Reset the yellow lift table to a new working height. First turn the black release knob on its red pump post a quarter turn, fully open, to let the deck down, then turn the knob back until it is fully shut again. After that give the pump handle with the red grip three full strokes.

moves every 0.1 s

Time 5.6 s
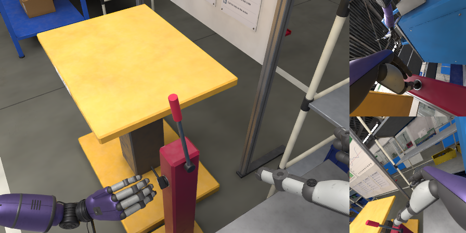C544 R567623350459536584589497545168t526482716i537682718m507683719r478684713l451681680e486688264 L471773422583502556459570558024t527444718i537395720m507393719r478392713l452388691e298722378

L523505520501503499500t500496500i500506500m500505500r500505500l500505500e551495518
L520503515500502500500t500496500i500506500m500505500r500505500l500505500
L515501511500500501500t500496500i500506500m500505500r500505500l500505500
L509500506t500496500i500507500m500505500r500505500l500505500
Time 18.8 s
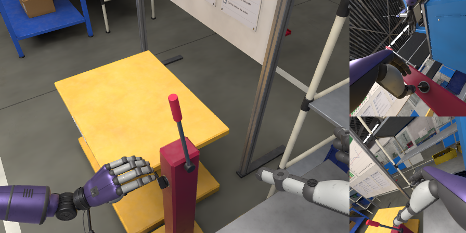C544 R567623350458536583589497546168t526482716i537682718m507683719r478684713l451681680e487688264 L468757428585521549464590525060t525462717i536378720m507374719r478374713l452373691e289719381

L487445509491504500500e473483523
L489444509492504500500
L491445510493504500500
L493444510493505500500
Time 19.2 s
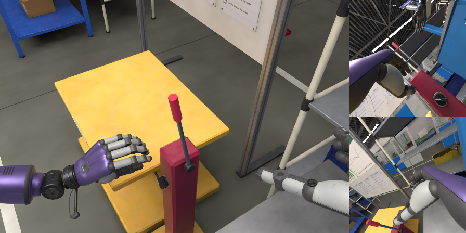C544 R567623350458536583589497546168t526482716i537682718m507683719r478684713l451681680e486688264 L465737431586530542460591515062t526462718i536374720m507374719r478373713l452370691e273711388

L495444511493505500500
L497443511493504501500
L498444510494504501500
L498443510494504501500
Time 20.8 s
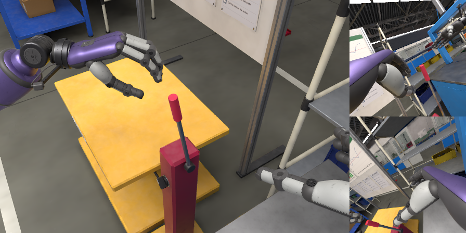C544 R567623350459536584589497545168t526482716i537682718m507683719r478684713l451681680e486688264 L476647440573568491432573493062t526462718i536374720m507374719r478373713l452370691e301689424

L528462486492506508500e592498500
L531469482493507508500e581487503
L531475480494506508500e565477507
L525484483495504506500
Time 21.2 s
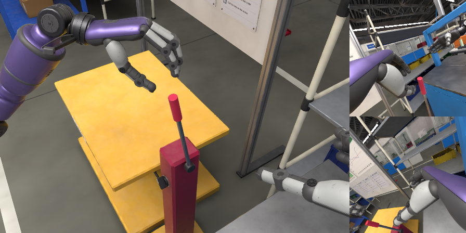C544 R567623350459536584589497545168t526482716i537682718m507683719r478684713l451681680e486688264 L490634431558576472419559494062t526462718i536374720m507374719r478373713l452370691e333682428

L516491487497502503500
L508496493
hold
hold
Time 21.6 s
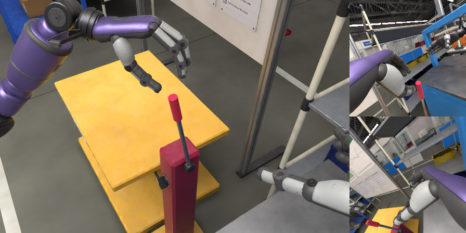C544 R567623350459536583589497545168t526482716i537682718m507683719r478684713l451681680e486688264 L493632428556577470418557494062t526462718i536374720m507374719r478373713l452370691e340678429

L498501499500499499500
hold
Lt501496500i500505499m500502500r500503500l500502500
L500503497t501494500i500507499m500505500r500506500l500504500
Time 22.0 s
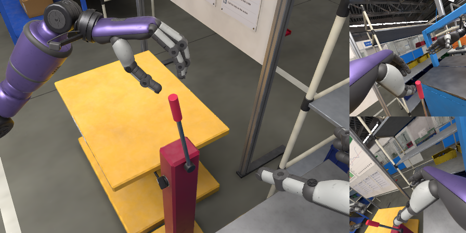C544 R567623350459536583589497546168t526482716i537682718m507683719r478684713l451681680e487688264 L493633428557577470418557493058t526460718i536377719m507375719r478374713l452371691e339679429

L501509495t500494500l500504500
L503517492t500495500i500504500m500505500r500506500l500505500
L505522490t500496500i500504500m500505500r500506500l500505500
L505525489t500496500m500505500r500506500l500505500
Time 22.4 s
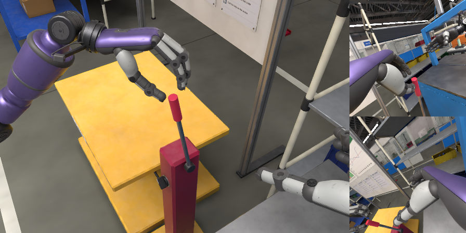C544 R567623350459536583589497546168t526482716i537682718m507683719r478684713l451681680e486688264 L495641425557577470418557493045t526454718i536383719m507382719r478383713l452377691e338683426

L504523489500500499500t500496500i500504500m500505500r500506500l500505500
L503520490t500496500i500504500m500505500r500506500l500506500
L503517491t500495500m500505500r500506500l500506500
L502513493t500495500i500504500m500505500r500506500l500506500
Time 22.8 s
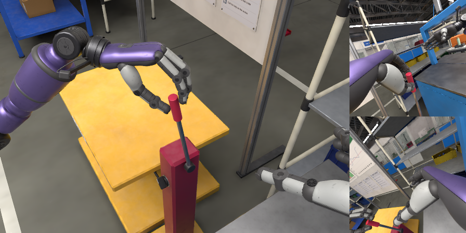C544 R567623350459536583589497546168t526482716i537682718m507683719r478684713l451681680e487688264 L497650421557576470419558493034t527448718i536388719m507389719r478390713l452385691e336689422

L501508495t499500500i500504500m500505500r500506500l500506500
L500504497t500501500m500505500r500506500l500506500
Li501504500m500505500r500506500l500506500
Lt500501500i501504500m500505500r500506500l500506500
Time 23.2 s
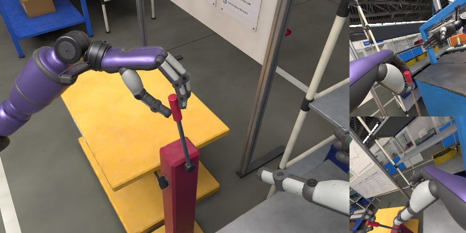C544 R567623350459536583589497545168t526482716i537682718m507683719r478684713l451681680e486688264 L498652420557576470419558493029t527449718i537392719m507395719r478398713l451393691e336690420

Li500499500m500505500r500506500l500506500
Lm500505500r500506500l500506500
Lm500505500r500506500l500506500
Lt500490498i500504499m500502499r500497499l501499500
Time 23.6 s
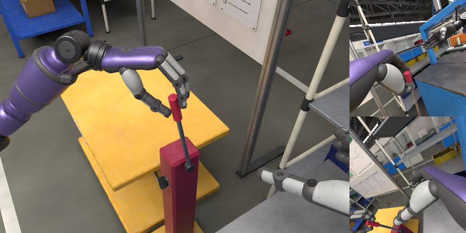C544 R567623350459536583589497545168t526482716i537682718m507683719r478684713l451681680e486688264 L498652420557577470419558493028t526449718i537391719m507399720r478405713l451400691e336690421

L499499499t501479495i500510498m500504498
Lt502474493i500513497m500505497
Lt502475492m500507496
Lt502472491i499513496m500508496
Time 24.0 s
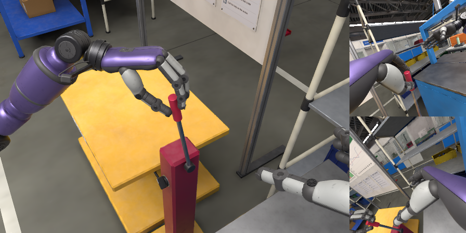C544 R567623350459536583589497545168t526482716i537682718m507683719r478684713l451681680e486688264 L497652420557577470418557493022t527445717i537394719m507400719r478400712l452397691e336690421

Lt503469490i499515495
L497498498500500498500t503468489m501508496
L492500495501500497500t503466489i499517495m501510496r500501500l500501500
L483502489503500494500t503467489
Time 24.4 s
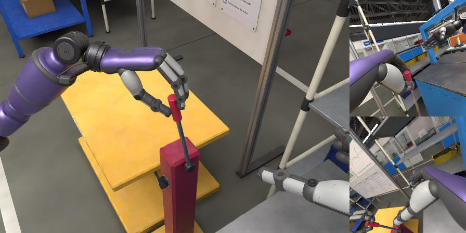C544 R567623350459536583589497545168t526482716i537682718m507683719r478684713l451681680e486688264 L497652420557576471419558493021t527443717i537393719m507399719r478400712l452397691e335691420

L471506481505500491500
L463510476506500489500
L460514474506501488500e450526479
L460517474506502488500t503469490i499520494m501512495e448523477
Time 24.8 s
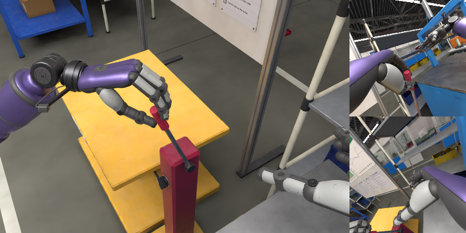C544 R567623350458536583589497546168t526482716i537682718m507683719r478684713l451681680e487688264 L483657411569569479429570498021t526442717i537392719m507398720r478401712l452398691e316701412

L460520474506502489500e451522472
L461522475506502490500e453520469
L463524476506503490500e453516470
L464526477506503490500
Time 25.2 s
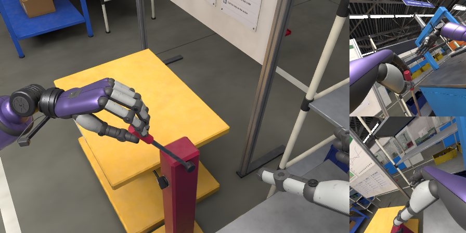C544 R567623350458536583589497546168t526482716i537682718m507683719r478684713l451681680e487688264 L469666402580559486441581506020t526442717i538392719m507398720r478401712l452398691e293711397

L465529477506503490500
L467530478506503490500
L470531480505502491500e470509464
L472531481505502492500e482515453
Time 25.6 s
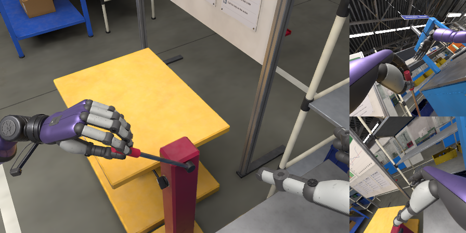C544 R567623350458536583589497546168t526482716i537682718m507683719r478684713l451681680e487688264 L458677395588547492454588514020t526442717i538392719m507398720r478401712l452398691e272715380

L473533482505502492500e493520443
L474535483505503492500e502520438
L475537483506503492500e507518438
L477539484506502492500e511513443
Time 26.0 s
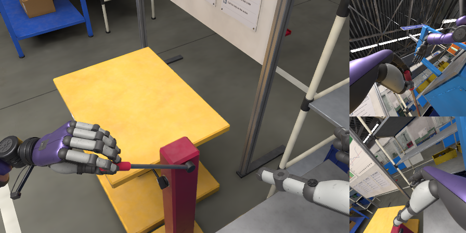C544 R567623350458536583589497546168t526482716i537682718m507683719r478684713l451681680e487688264 L449689389594535496467592523020t526441717i538392719m507397720r478401712l452398691e270723350

L479537486504502493500e511509457
L485528489503502495500e507504481
L490518493502503498500e501500504
L493511495501503501500t505472490i498521493m501515494e499499516
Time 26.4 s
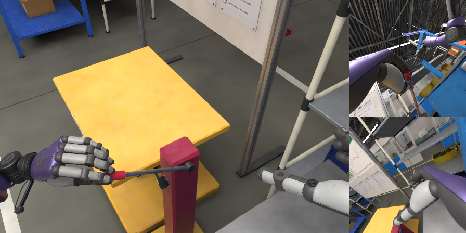C544 R567623350458536583589497546168t526482716i537682718m507683719r478684713l451681680e487688264 L445697386596527497475593527020t526440717i538392719m506397720r478401712l452398691e271725333

Lt504470489i498519494m501512495
hold
hold
L499500498499502502500
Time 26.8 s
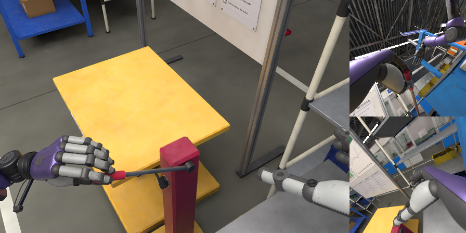C544 R567623350459536583589497545168t526482716i537682718m507683719r478684713l451681680e486688264 L444697386596528496474593527019t526439716i537391719m506396720r478401712l452398691e269725335

L502493500498502503500
L509481504497502506500
L513474507495502509500
L516471509495501509500e502484578
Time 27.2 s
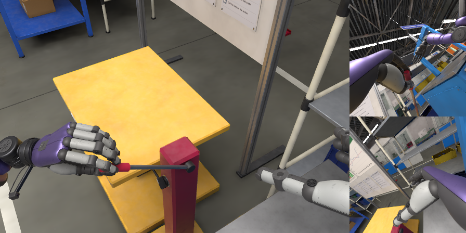C544 R567623350459536584589497545168t526482716i537682718m507683719r478684713l451681680e486688264 L450687390592540493462590520019t526439716i537391719m506396720r478401712l452398691e266721353

L516474509495501507500e506480576
L516475509495501506500e513478571
L517477510496501506500e519477565
L518477510496501506500e528483551
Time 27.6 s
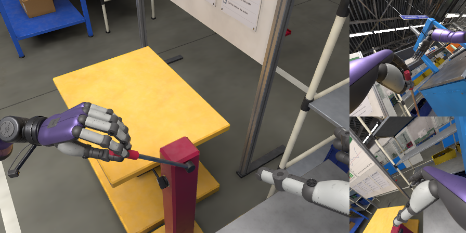C544 R567623350459536584589497545168t526482716i537682718m507683719r478684713l451681680e486688264 L457677395587549490452587514019t526439716i537391719m506396720r478401712l452398691e265707390

L518478510496501506500e538494533
L522477512495501506500e547500525
L525475514494501507500e554499526
L528475516494501508500
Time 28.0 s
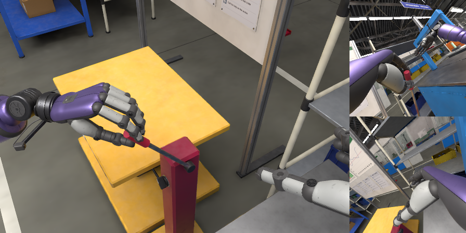C544 R567623350459536584589497545168t526482716i537682718m507683719r478684713l451681680e486688264 L469666402577561484439579507019t527439716i537391719m506396720r478401712l452398691e282703405

L530476518494500507500e565500518
L531477518494500507500e574508502
L534479520493500508500e586510492
L538479523493499508500e594504489
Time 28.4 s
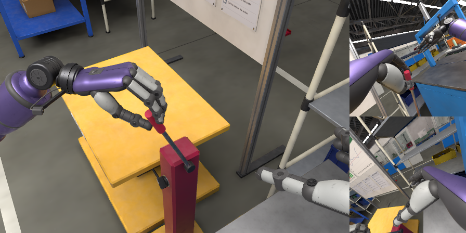C544 R567622350459536584589497545168t526482716i537682718m507683719r478684713l451681680e486688264 L481658410567570477428569500019t527439716i537391719m506396720r478401712l452398691e313702412

L538482522493499508500e581492497
L535485520494499507500e561481506
L526490514496499504500
L516493508498498500500
